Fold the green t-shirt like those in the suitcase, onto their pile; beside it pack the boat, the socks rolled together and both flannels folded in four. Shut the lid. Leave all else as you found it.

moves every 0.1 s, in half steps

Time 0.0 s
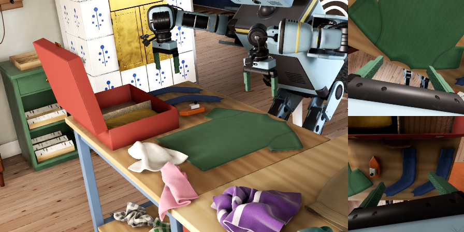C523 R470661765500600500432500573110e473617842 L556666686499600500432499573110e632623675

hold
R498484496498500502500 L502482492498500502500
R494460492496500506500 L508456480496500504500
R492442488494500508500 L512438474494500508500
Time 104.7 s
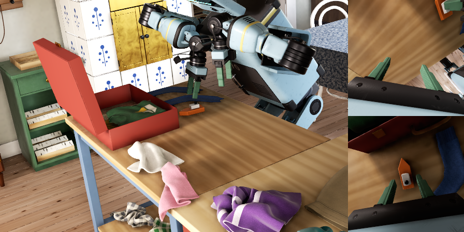C523 R494682736476597491466500594051e459606797 L525654692500600500543500590076e581624645

R502510498500500500497
R502522498500500500495
R502528498
R502528500e502506492
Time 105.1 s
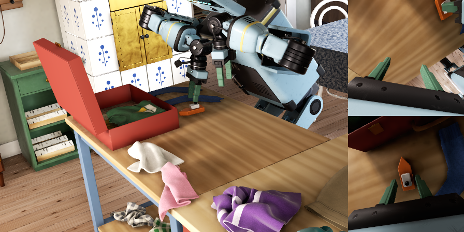C523 R494686736476597491466500594046e459608796 L525654692500600500543500590076e581624645

R502526500
R502524498500500500497
R502522498
R500518500
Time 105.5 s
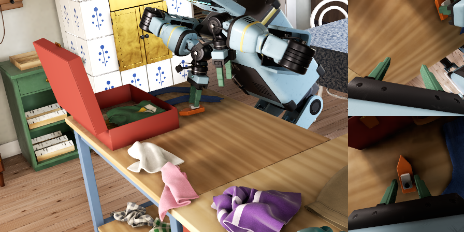C523 R495691736476597492466500594043e459610794 L525654692500600500543500590076e581624645

R500514500
R500512500
R500508500
hold
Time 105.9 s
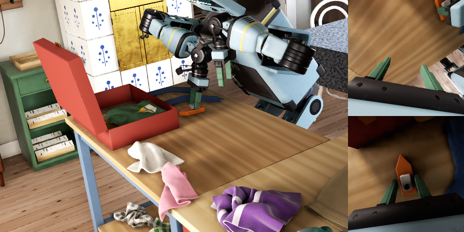C523 R495694736476597491466500594043e459612793 L525654692500600500543500590076e581624645

R500500500
R500500500500500500460
R500500500500500500460
R500500500500500500462
hold
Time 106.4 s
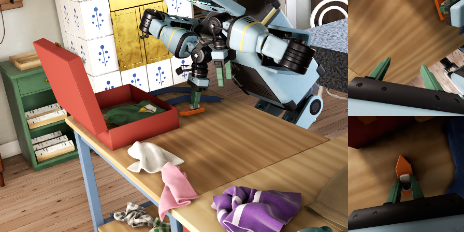C523 R495694736476597491466500594024e459612793 L525654692500600500543500590076e581624645

hold
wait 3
R498476500
R496452502
R494442502
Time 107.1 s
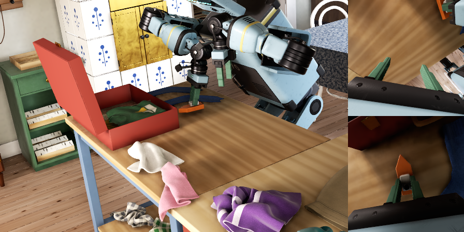C523 R494690736476597491466500594023e458609795 L525654692500600500543500590076e581624645

R492444504
R490444502e502468524
R490446504
R482452506
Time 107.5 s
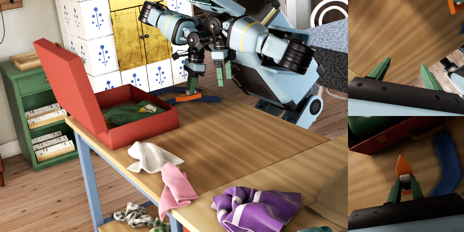C523 R492677737476597491466500594023e459603800 L525654692500600500543500590076e581624645

R472456508e484500530
R456464512500498500500e472518536
R444472516500496500500
R432478519500494500500
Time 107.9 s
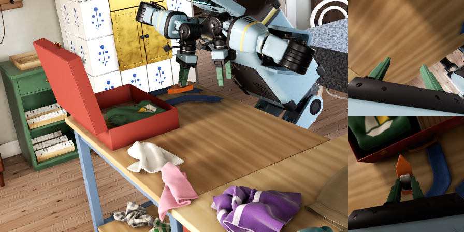C523 R483669739476597491464500593023e454605808 L524654692500600500543500590076e581624645

R424480523500494500500
R420484523500496500500
R418486521500496500500
R418488521500494500500
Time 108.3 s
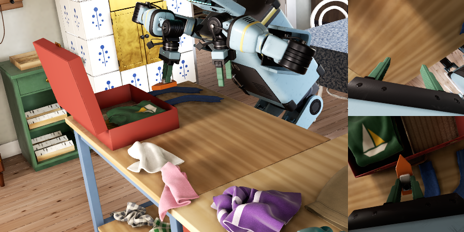C523 R466665744476597490461500592023e449607821 L525654692500600500543500590076e581624645

R418490521500494500500
R418494519500496500500e490510544
R418496515500496502500e494506536
R420496513500496502500
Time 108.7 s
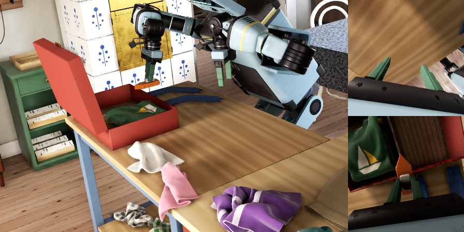C523 R448663748477597489457500590023e446610831 L525654692500600500543500590076e581624645

R422498513
R420500513500498500500
R420502511500496500500
R422502511500496500500
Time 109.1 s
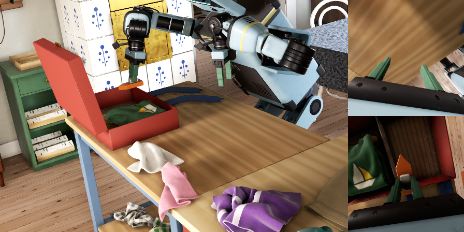C523 R431663751477597488455500589023e445614835 L525654692500600500543500590076e581624645

R422502511
R422502511500498502500e498506504
R420500511500496502500
R422500511500496500500
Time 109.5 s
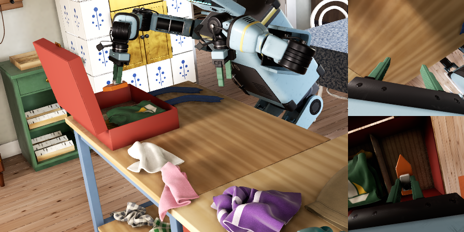C523 R414664754477597488453500588023e444616836 L525654692500600500543500590076e581624645

R426504511500496500500
R432508509
R438510510500498502500
R448518508
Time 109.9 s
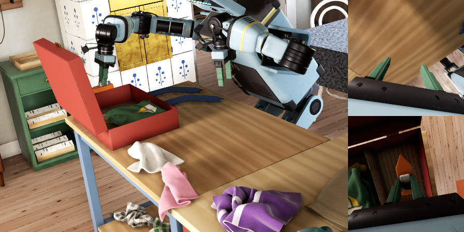C523 R398666757478597488451500587023e443620834 L525654692500600500543500590076e581624645

R456526506
R466532506
R474532504e498512494
R486520502
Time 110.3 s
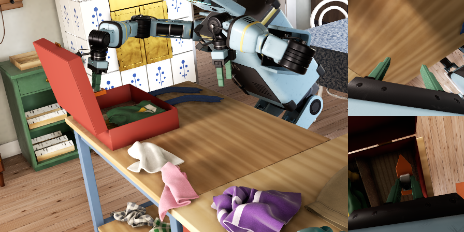C523 R391671758477597488451500587023e442624832 L525654692500600500543500590076e581624645

R496506500
R500500500
hold
R500504500
R498514500
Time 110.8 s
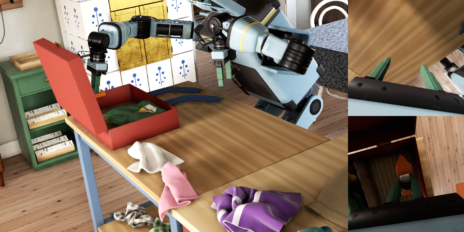C523 R390673758477597488451500587023e442624831 L525654692500600500543500590076e581624645

R496526498
R496534498
R496534498
R496534500
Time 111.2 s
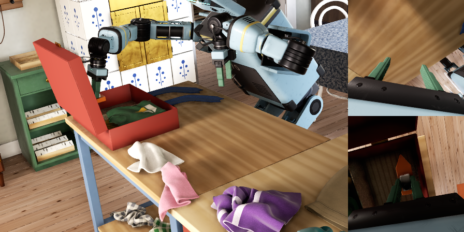C523 R389680758477597488451500587023e442627831 L525654692500600500543500590076e581624645

R496534498
R496534498
R496532498
R498524498
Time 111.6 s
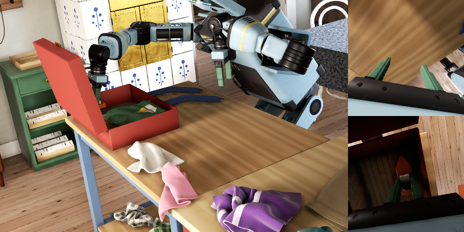C523 R388687758477597488451500587023e441631830 L525654692500600500543500590076e581624645

R500518500e500502500
R500514500
R500512500
R500514500
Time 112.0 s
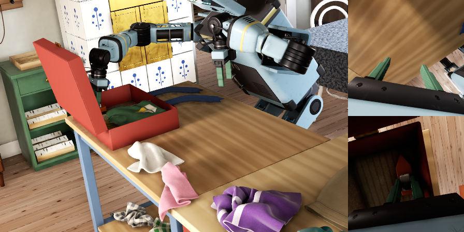C523 R388691757477597488451500587023e441632830 L525654692500600500543500590076e581624645

R500512500
hold
hold
hold
R500502500
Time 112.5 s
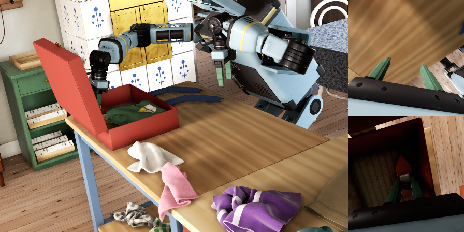C523 R388692757477597487451500587023e441633830 L525654692500600500543500590076e581624645

R500504500
R500504500
hold
hold
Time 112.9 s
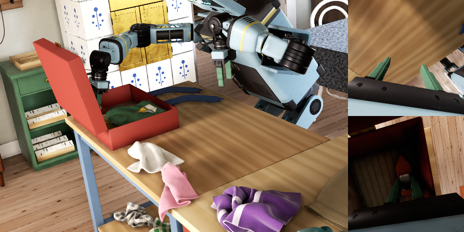C523 R388693757477596487451500587023e441633830 L525654692500600500543500590076e581624645

R500502500500498498511
hold
hold
hold
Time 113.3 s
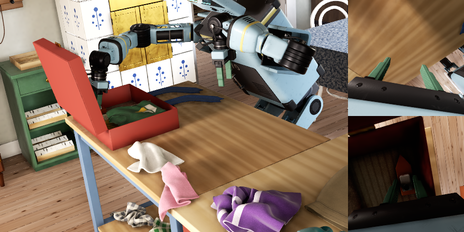C523 R388693757478597487450500587034e441633830 L525654692500600500543500590076e581624645

R502488500
R504470502
R504454502
R504450502
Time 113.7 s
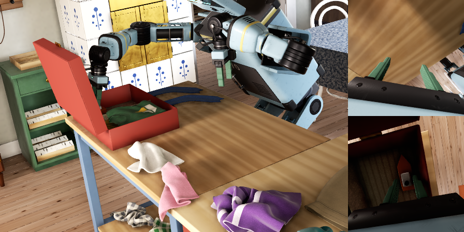C523 R389686758478597487450500587034e441631831 L525654692500600500543500590076e581624645

R504450500
R504452500e504472502
R504452500e506470500
R504450502
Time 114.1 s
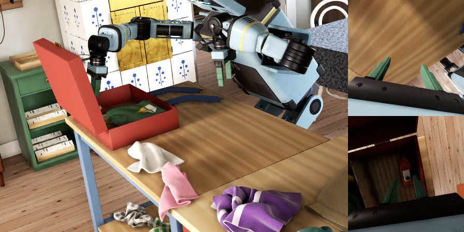C523 R390676758478597487450500587034e442625831 L525654692500600500543500590076e581624645

R504464502
R502480500
hold
hold
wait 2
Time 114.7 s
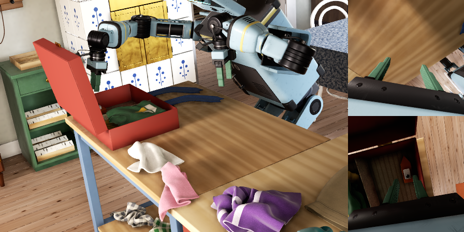C523 R390672758478597487450500587034e442623831 L525654692500600500543500590076e581624645

R514500502500500498504 L484508526
R528498504502502496508 L468516550
R534498508504502494500 L462520562500502500500
R536498508504500494504 L462518562
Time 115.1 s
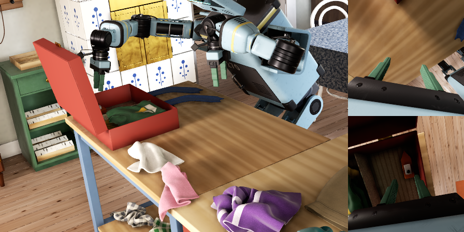C523 R395671759480597489451500587042e442623833 L519657701500600500543500590076e571622647

R536498506502500494500 L464518560500502500500
R536498504502500494505 L462518560e428490523
R534498506504500494500 L462520560500502502500e432488527
R534498506504500494504 L462518562e432492529
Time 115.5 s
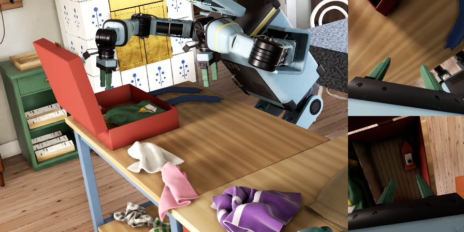C523 R403671760484598491451500587051e442622836 L511661714500600499544500590076e555620652

R536498506504500494500 L462518560e432492535
R536498506504500494504e502492508 L462518560502502500500
R534498506504500494500e502492506 L462518560
R534498506502500494504e502490508 L464518560500502500500
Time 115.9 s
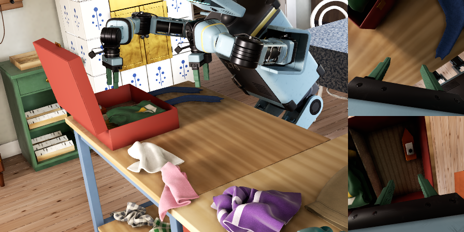C523 R410670761488599493451500587059e443621838 L503665727500600500545500589076e540619660

R536500506502500494500e502492510 L464520562500502500500
R534498506504500494504e502494506 L462518562500502502503
R536498506504500494500e500500504 L462518560
R536498506504500494505e500502508 L462518560500502500500
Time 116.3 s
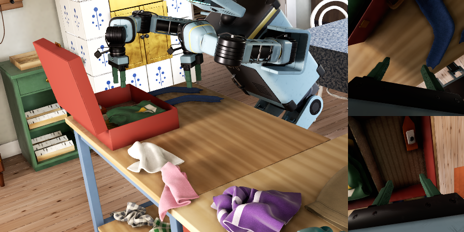C523 R418670762492600496451500587067e443619839 L495669741500600500546500589079e528619671

R534498506504500494500e500500504 L462520560
R534498506502500494504e502494506 L462520562
R536498504502500494500 L462518560502502502500
R536498506504500494504 L464518560
